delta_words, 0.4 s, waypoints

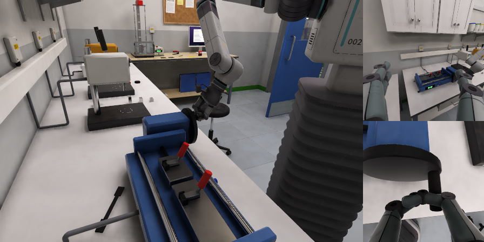R 66 349 727, -50 87 -5, -38 -17 91, 0, tips 0 5 132, 12 -20 105, -12 18 148. L 554 -35 256, -100 7 0, 0 4 100, 126, tips 0 75 145, 12 -74 147, -12 -74 147. Camera 1316, 1 44 90, 100 -3 0

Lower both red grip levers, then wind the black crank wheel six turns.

R right 14 down 76 near 33 tipaway 1t500513491i500496503m500491498 L left 2 away 1 tipaway 0
